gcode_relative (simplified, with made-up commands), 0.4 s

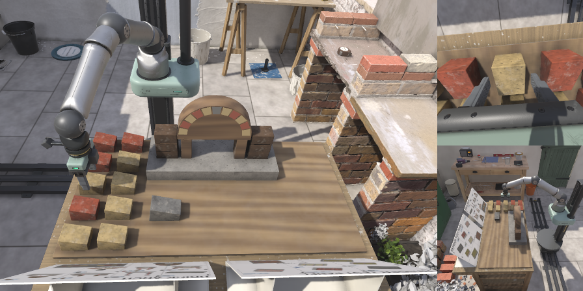R 697 -147 73, 0 0 -100, -100 1 0, 72. Base. Camera 1344 181 858, -71 9 -70, 6 100 7

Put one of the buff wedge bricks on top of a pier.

G91 G1 X0.9 Y0.3 Z-32.4 A0.5 B-0.2 C0.0 S71.9
